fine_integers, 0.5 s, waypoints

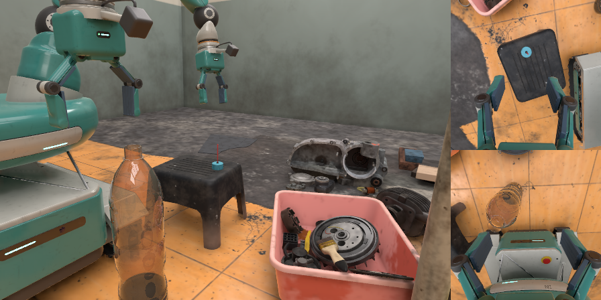R 479 1 412, 0 0 -100, 0 -100 0, 96. L 318 481 389, 19 -10 -98, -24 -97 6, 62. Camera 851 -244 487, -54 80 -27, 83 56 1
47950,72,41176,-31410,0,16,9600,31829,48108,38948,30229,-3550,3074,6200

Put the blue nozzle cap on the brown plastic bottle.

47945,74,41163,-31414,-1,8,9600,31392,48500,26094,26447,-9603,8362,6198
